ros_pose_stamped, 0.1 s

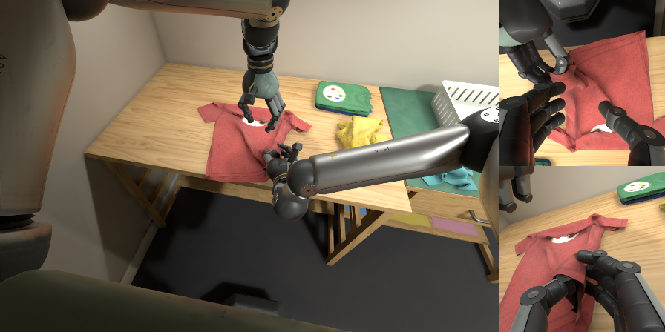R 582 -1 96, 93 15 -35, 7 -97 -24, 0, tips 0 -6 143, 23 3 144, 0 10 147, -23 4 144. L 604 63 200, -6 -5 -100, 22 97 -6, 42, tips 0 31 145, 23 -29 147, 0 -29 147, -23 -29 147. Base. Head 10 52. Camera 130 13 600, 60 11 -79, 17 -99 0
right_pose: {position: {x: 0.5824, y: -0.0009, z: 0.0962}, orientation: {x: -0.820, y: 0.041, z: -0.559, w: 0.119}}
right_gripper: {position: 0.0000}
right_thumb: {thumb_x: 0.0000, thumb_y: -0.0056, thumb_z: 0.1426}
right_index: {index_x: 0.0230, index_y: 0.0029, index_z: 0.1438}
right_middle: {middle_x: 0.0000, middle_y: 0.0099, middle_z: 0.1468}
right_ring: {ring_x: -0.0230, ring_y: 0.0039, ring_z: 0.1443}
left_pose: {position: {x: 0.6039, y: 0.0633, z: 0.1997}, orientation: {x: -0.112, y: -0.993, z: 0.029, w: 0.026}}
left_gripper: {position: 0.0424}
left_thumb: {thumb_x: 0.0000, thumb_y: 0.0308, thumb_z: 0.1449}
left_index: {index_x: 0.0230, index_y: -0.0292, index_z: 0.1466}
left_middle: {middle_x: 0.0000, middle_y: -0.0293, middle_z: 0.1467}
left_ring: {ring_x: -0.0230, ring_y: -0.0291, ring_z: 0.1465}
base: {forward: 0.0000, left: 0.0000, turn_left: 0.000}
head: {pan: 0.173, tilt: 0.906}

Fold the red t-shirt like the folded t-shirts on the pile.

right_pose: {position: {x: 0.5816, y: -0.0128, z: 0.0948}, orientation: {x: -0.824, y: 0.084, z: -0.542, w: 0.140}}
right_thumb: {thumb_x: 0.0000, thumb_y: 0.0008, thumb_z: 0.1396}
right_index: {index_x: 0.0230, index_y: 0.0029, index_z: 0.1437}
right_middle: {middle_x: 0.0000, middle_y: 0.0019, middle_z: 0.1438}
right_ring: {ring_x: -0.0230, ring_y: 0.0045, ring_z: 0.1444}
left_pose: {position: {x: 0.5988, y: 0.0857, z: 0.1958}, orientation: {x: -0.177, y: -0.984, z: 0.011, w: 0.001}}
left_gripper: {position: 0.0437}
left_thumb: {thumb_x: 0.0000, thumb_y: 0.0317, thumb_z: 0.1449}
left_index: {index_x: 0.0230, index_y: -0.0300, index_z: 0.1466}
left_middle: {middle_x: 0.0000, middle_y: -0.0302, middle_z: 0.1467}
left_ring: {ring_x: -0.0230, ring_y: -0.0311, ring_z: 0.1465}
